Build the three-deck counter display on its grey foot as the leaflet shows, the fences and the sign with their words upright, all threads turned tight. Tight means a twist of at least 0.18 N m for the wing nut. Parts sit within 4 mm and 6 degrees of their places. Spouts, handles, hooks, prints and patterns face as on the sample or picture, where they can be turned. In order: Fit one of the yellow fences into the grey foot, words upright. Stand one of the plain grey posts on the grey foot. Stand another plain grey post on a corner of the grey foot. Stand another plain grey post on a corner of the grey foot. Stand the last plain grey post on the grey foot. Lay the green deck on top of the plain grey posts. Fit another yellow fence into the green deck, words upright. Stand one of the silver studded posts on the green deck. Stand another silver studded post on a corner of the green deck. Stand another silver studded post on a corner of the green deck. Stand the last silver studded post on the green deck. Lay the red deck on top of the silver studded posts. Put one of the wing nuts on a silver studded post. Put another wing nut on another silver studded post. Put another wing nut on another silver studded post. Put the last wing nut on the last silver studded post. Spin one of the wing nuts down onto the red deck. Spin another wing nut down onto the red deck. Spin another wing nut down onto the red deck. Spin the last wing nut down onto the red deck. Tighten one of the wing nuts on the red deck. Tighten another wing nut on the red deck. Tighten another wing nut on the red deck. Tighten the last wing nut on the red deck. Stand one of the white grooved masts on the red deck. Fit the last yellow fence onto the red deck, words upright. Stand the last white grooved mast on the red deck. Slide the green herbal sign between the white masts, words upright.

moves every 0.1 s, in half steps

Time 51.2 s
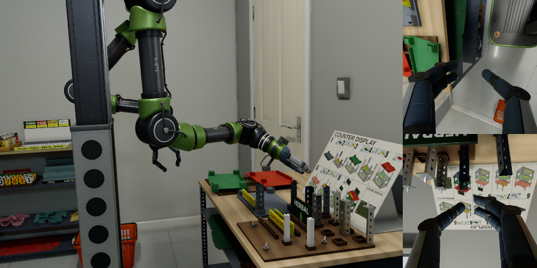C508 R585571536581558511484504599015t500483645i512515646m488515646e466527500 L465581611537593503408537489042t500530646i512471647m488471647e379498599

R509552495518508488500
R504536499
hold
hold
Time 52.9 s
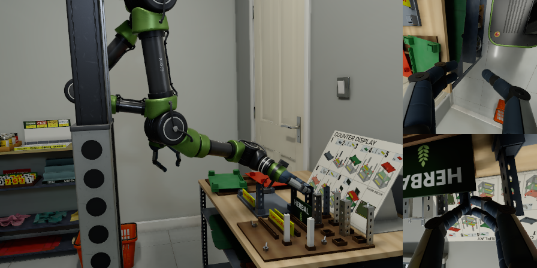C508 R586588536583555506492500600000t500492646i512509647m488509647e472527505 L465581611537593503408537489042t500530646i512471647m488471647e379498599

R500502500t500505498i500497499m500497499
Rt500509495i500494497m500493497
Rt500514494i500492496m500490496
R502500499t500512494
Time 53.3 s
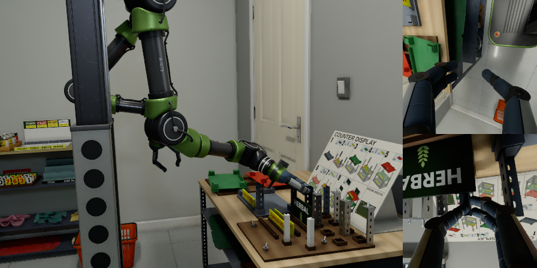C508 R586589536583555506492500600000t500493645i512508646m488508646e472527505 L465581611537593503408537489042t500530646i512471647m488471647e379498599

Ri500491496
Rm500490496
R500500500
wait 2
R500482500
R501464502
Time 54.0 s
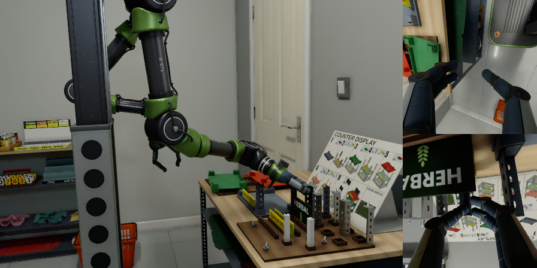C508 R586588536583555506492500600000t500493645i512508646m488508646e472527505 L465581611537593503408537489042t500530646i512471647m488471647e379498599

R503440510
R503428526500498497500
R506428562499496496500
R507438597501494494500
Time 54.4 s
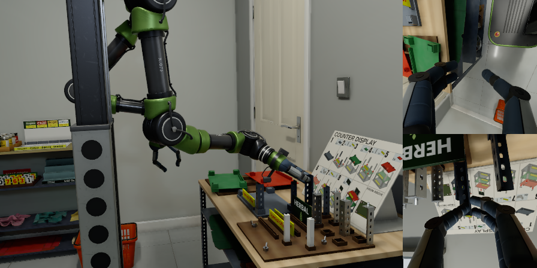C508 R587578540584554507492500600000t500493645i512508646m488508646e471527504 L465581611537593503408537489042t500530646i512471647m488471647e379498599

R498454628500494497500
R483468642502494499500
R466480646500494500500
R455484644
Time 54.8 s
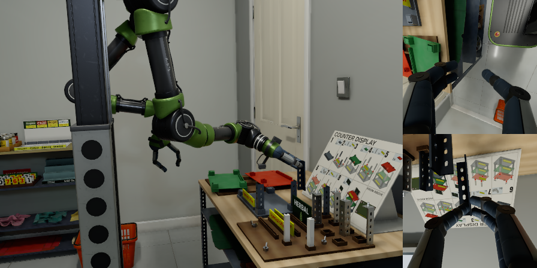C508 R585571562584553510488500599000t500493645i512508646m488508646e478526513 L465581611537593503408537489042t500530646i512471647m488471647e379498599

R445488642500496503500
R440490639500494503500
R437496638500494503500
R437504633501494502500
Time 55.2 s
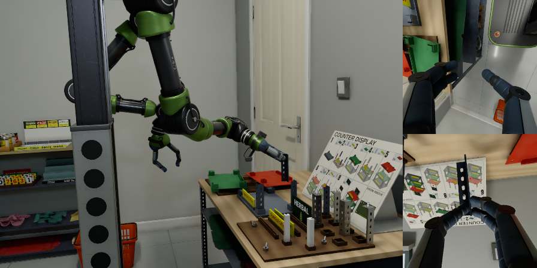C508 R576570586583554512486501599000t500493645i512508646m488508646e482522526 L465581612537593503408537489042t500530646i512471647m488471647e379498599

R443522618501494502500
R451540596
R468550559
R483548529
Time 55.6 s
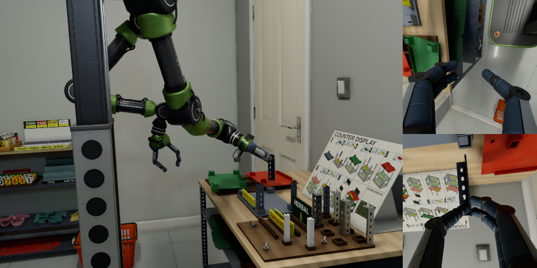C508 R568575605583554514484500599000t500493645i512508646m488508646e484516540 L465581612537593503408537489042t500530646i512471647m488471647e379498599

R495532507
R499516498501498502500
hold
hold
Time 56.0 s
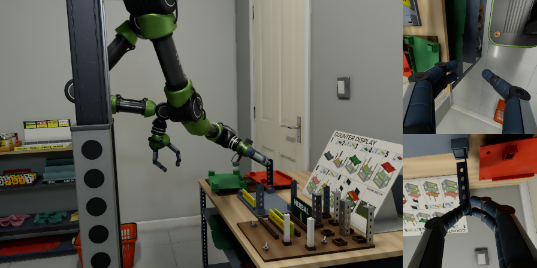C508 R567580605583554514483500599000t500493645i512508646m488508646e485515543 L465581612537593503408537489042t500530646i512471647m488471647e379498599

R499498498
hold
R499502498
R499506496503498497500t500510495i500490495m500490495
R501510494505496496500
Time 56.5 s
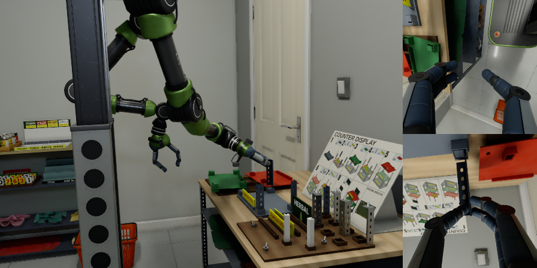C508 R567580606583554515482500598000t500493645i512508646m488508646e485515543 L465581612537593503408537489042t500530646i512471647m488471647e379498599

R501510494
R501510494
R500510497
R499512498
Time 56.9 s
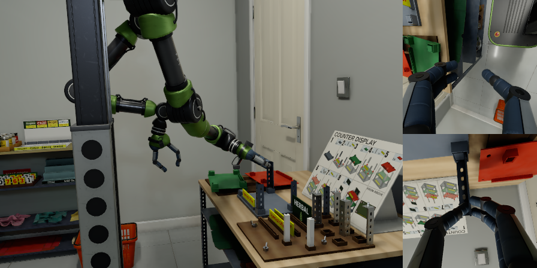C508 R567582605583553517481498598000t500493645i512507646m488508646e485515542 L465581612537593503408537489042t500530646i512471647m488471647e379498599

R499514498
R499514498
R499514498
R499512498
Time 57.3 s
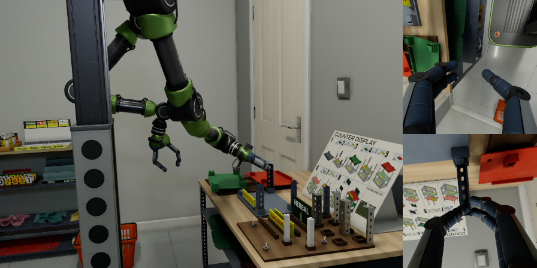C508 R567585605583553517481498598000t500493645i512507646m488508646e486514544 L465581612537593503408537489042t500530646i512471647m488471647e379498599

R499512498
R499512498
R499512496
R499508496
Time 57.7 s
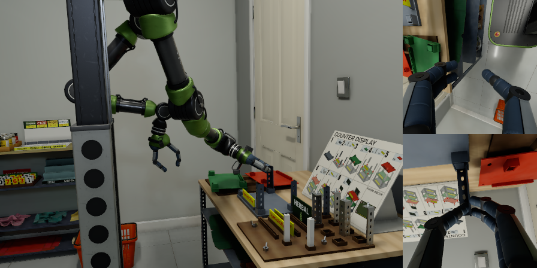C508 R567587605583553517481498598000t500493645i512507646m488508646e487513545 L465581612537593503408537489042t500530646i512471647m488471647e379498599

R500504497
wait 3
Rt500508497i500493497m500493497
Rt500503499i500498499m500497499
Rt500499500i500501500m500501500
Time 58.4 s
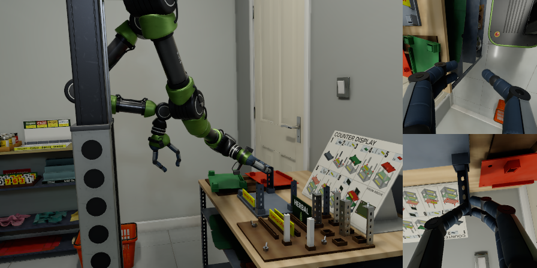C508 R567588605583553517481498598000t500492645i512509646m488509646e487513546 L465581612537593503408537489042t500530646i512471647m488471647e379498599

Rt500498500i500502500m500502500
Rt500497500i500503500m500503500
Rt500496500i500504500m500504500
Rt500494500i500505500m500505500
hold
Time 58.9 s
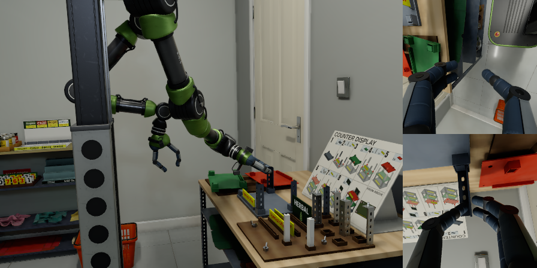C508 R567588605583553517481498598006t500488645i512512646m488512646e487513546 L465581612537593503408537489042t500530646i512471647m488471647e379498599

Rt500496500
hold
R499496498
R499482498
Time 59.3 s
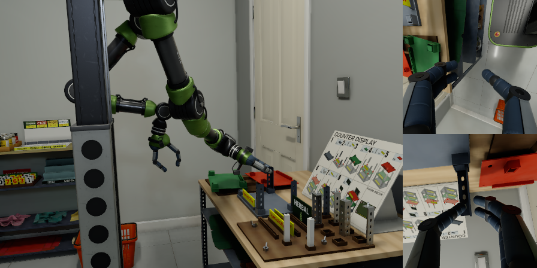C508 R567588605583553517481498598014t500484645i512515646m488515646e487513546 L465581612537593503408537489042t500530646i512471647m488471647e379498599

R497464497
R497444497501500502500
R501432492504504502500
R516428472518522513500
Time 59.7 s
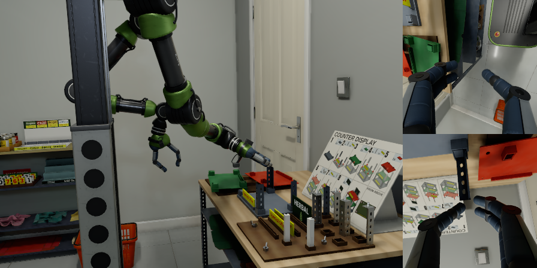C508 R567579605583554517482497598014t500484645i512515646m488515646e484516540 L465581612537593503408537489042t500530646i512471647m488471647e379498599

R535436448536544525500
R553452426550564537500
R565470412558576540500
R571484404562582542500
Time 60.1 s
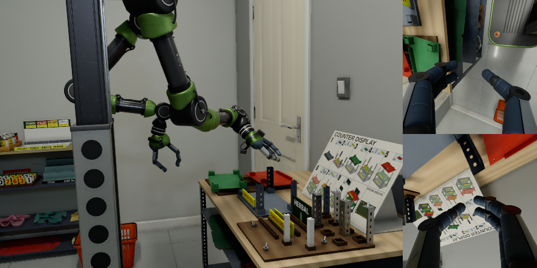C508 R576571592574567505521469593014t500484645i512515646m488515646e489518536 L465581612537593503408537489042t500530646i512471647m488471647e379498599

R572490398564586541500
R572492395564588541500
R570494392561588541500
R569496388561588541500
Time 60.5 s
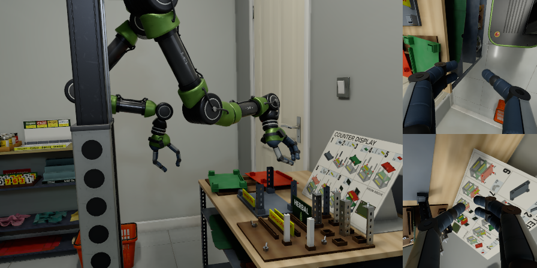C508 R588571574557582499570452553014t500484645i512515646m488515646e500516531 L465581612537593503408537489042t500530646i512471647m488471647e379498599

R566494385560590539500
R563496380560590539500
R561494379557590539500
R555496374557590542500
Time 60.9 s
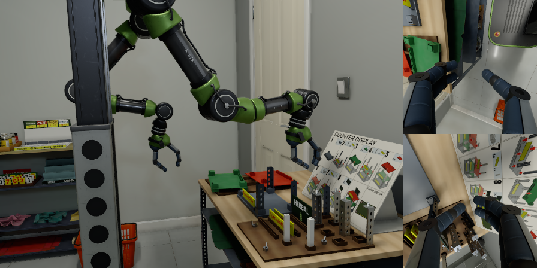C508 R597571557540592503592460501014t500484645i512515646m488515646e512513521 L465581611537593503408537489042t500530646i512471647m488471647e379498599

R551496372554588544500
R535510377548580546500
R523524392538564544500
R509540428525542531500
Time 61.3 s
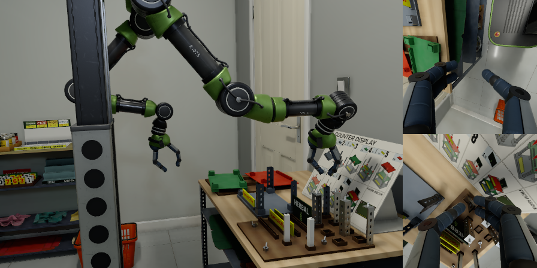C508 R604573535517597517584495446014t500484645i512515646m488515646e523508508 L465581611537593503408537489042t500530646i512471647m488471647e379498599

R501544463
R497534490
hold
R497504503500500500500
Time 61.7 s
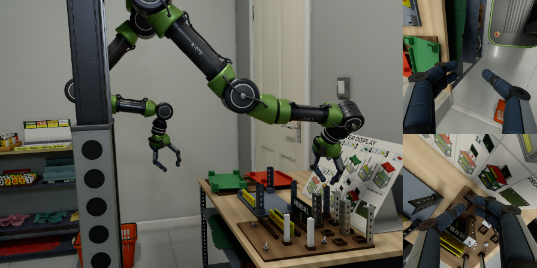C508 R604578532514597520581500442014t500484645i512515646m488515646e527505505 L465581611537593503408537489042t500530646i512471647m488471647e379498599

hold
hold
hold
R497508500499498498500
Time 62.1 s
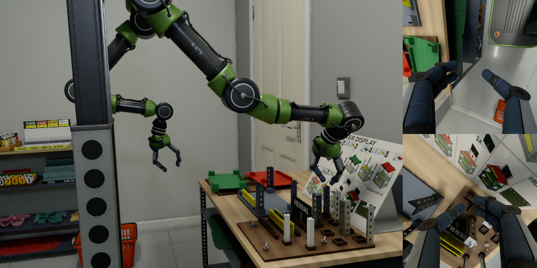C508 R604579532513597520581501441014t500484645i512515646m488515646e527505505 L465581611537593503408537489042t500530646i512471647m488471647e379498599

R494518499
R494532499500498497500
R496538501t500503500i500497500m500497500
R497542500t500504500m500496500
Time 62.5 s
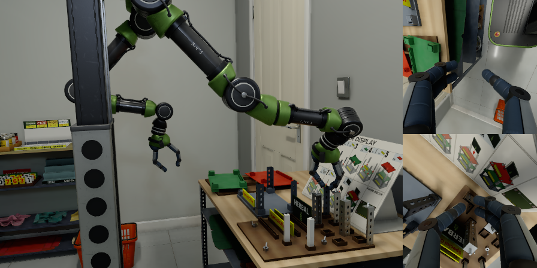C508 R603584532514597520582500442012t500485645i512514646m488514646e527504505 L465581611537593503408537489042t500530646i512471647m488471647e379498599

R499540498i500496500m500496500
R499528498t500504500i500496500m500496500
Rt500504500m500496500
Rt500504500i500496500m500496500
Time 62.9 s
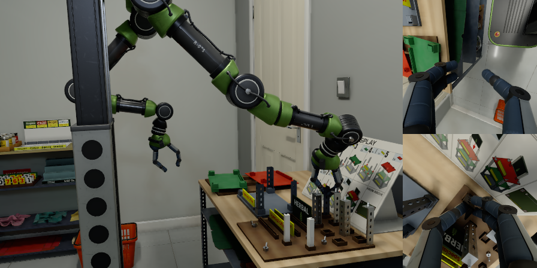C508 R603589532514597520582500442003t500490645i512510646m488509646e530502505 L466581611537593503408537489042t500530646i512471647m488471647e379498599

Rt500504500i500496500m500495500
Rt500504500m500495500
R498500501t500504500i500496500
Rt500503498i500498499m500498498
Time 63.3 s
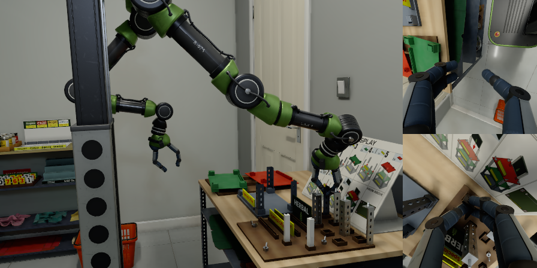C508 R603589532514597520582500442000t500492646i512507647m488506647e530502505 L465581611537593503408537489042t500530646i512471647m488471647e379498599

Rt500508496i500495498m500495497
Rt500511494i500492496m500491496
R497488500m500491496
R497470500t500510495i500492496m500491496
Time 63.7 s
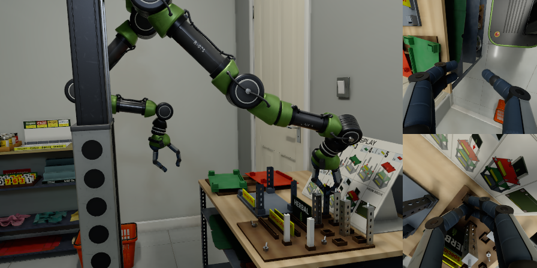C508 R603588532514597520582500442000t500494644i512506646m488506646e530502505 L466581611537593503408537489042t500530646i512471647m488471647e379498599

R493452511499490498500
R486440527498474494500
R476450556497448490500
R467470586496422483500
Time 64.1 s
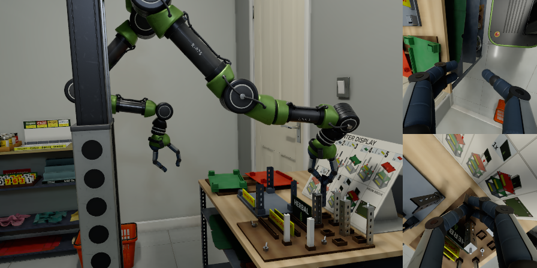C508 R601580538514597521591496458000t500494644i512505645m488505646e526505507 L465581611537593503408537489042t500530646i512471647m488471647e379498599

R457494606495402478500
R454508614496390475500
R450512610495386478500
R447512600495386481500
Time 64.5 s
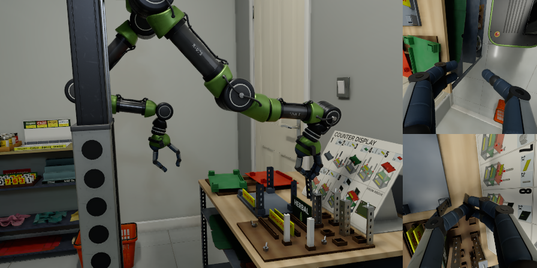C508 R594581557512595527596482520000t500494644i512505645m488505646e524505518 L465581612537593503408537489042t500530646i512471647m488471647e379498599

R441508589493386485500
R436504580490386488500
R429500575488384492500
R424496572486384496500
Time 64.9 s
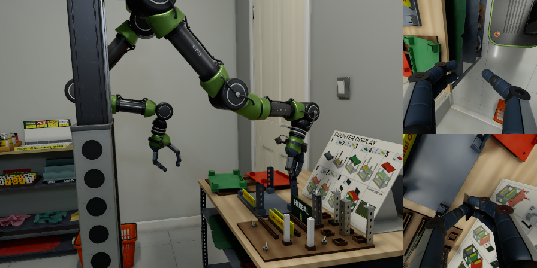C508 R583582571500597526561479576000t500494644i512505645m488505646e520505528 L465581611537593503408537489042t500530646i512471647m488471647e379498599

R417490569486384498500
R410484567483386501500
R402478566481386502500
R393472568481386505500
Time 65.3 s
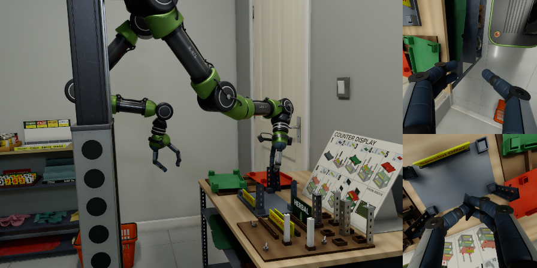C508 R568580582487598511500488599000t500494644i512505645m488505646e512507537 L465581612537593503408537489042t500530646i512471647m488471647e379498599

R384466570479386506500
R374462570479386506500
R373470569481390505500
R379486564484396505500
